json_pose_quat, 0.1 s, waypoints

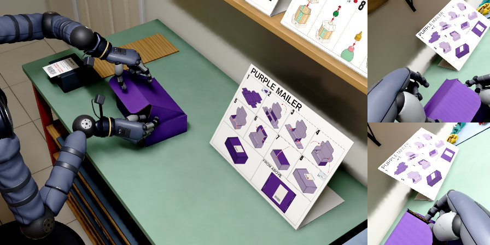R 542 -110 107, 86 45 -24, 43 -90 -11, 0, tips 15 42 124, 16 59 125, 7 44 68, -10 41 60, -22 40 55. L 528 -30 197, 23 -12 -96, -90 36 -26, 47, tips 15 -4 124, 15 -89 126, 7 -44 74, -10 -41 66, -22 -39 59. Base. Camera 96 -1261 1182, 33 67 -67, 90 -44 -1
{"right": {"position": [0.542, -0.110, 0.107], "rotation": [0.180, -0.773, -0.142, -0.592], "gripper": 0.000, "thumb": [0.015, 0.042, 0.124], "index": [0.016, 0.059, 0.125], "middle": [0.007, 0.044, 0.068], "ring": [-0.010, 0.041, 0.060], "little": [-0.022, 0.040, 0.055]}, "left": {"position": [0.528, -0.030, 0.197], "rotation": [0.062, -0.554, 0.822, -0.118], "gripper": 0.047, "thumb": [0.015, -0.004, 0.124], "index": [0.015, -0.089, 0.126], "middle": [0.007, -0.044, 0.074], "ring": [-0.010, -0.041, 0.066], "little": [-0.022, -0.039, 0.059]}, "base": [0.000, 0.000, 0.000]}

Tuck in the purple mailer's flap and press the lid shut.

{"right": {"position": [0.543, -0.109, 0.106], "rotation": [0.182, -0.774, -0.140, -0.590], "thumb": [0.014, 0.046, 0.123], "index": [0.016, 0.057, 0.124], "middle": [0.006, 0.044, 0.067], "ring": [-0.010, 0.041, 0.059], "little": [-0.021, 0.040, 0.055]}, "left": {"position": [0.528, -0.042, 0.190], "rotation": [0.069, -0.542, 0.830, -0.111], "thumb": [0.015, -0.005, 0.124], "ring": [-0.010, -0.041, 0.065], "little": [-0.021, -0.039, 0.059]}}
